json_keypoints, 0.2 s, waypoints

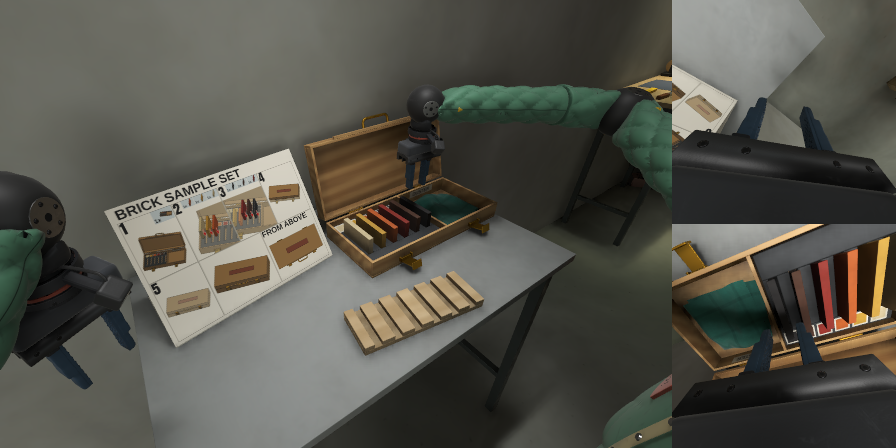R 739 -251 147, 2 1 -100, 21 98 1, 34. L 634 506 216, 0 0 -100, -39 92 0, 48. Camera 242 434 577, 65 -52 -56, -65 -76 -5
{"right": {"points": [737.1, -252.7, 266.9, 733.4, -277.5, 146.5, 744.9, -225.3, 147.3]}, "left": {"points": [633.9, 506.3, 336.3, 620.6, 537.6, 216.3, 646.9, 474.9, 216.3]}}

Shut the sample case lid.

{"right": {"points": [742.9, -256.6, 292.1, 739.3, -277.6, 171.0, 758.4, -227.7, 173.6]}, "left": {"points": [624.0, 488.1, 337.9, 612.4, 519.9, 217.9, 635.0, 455.9, 218.0]}}
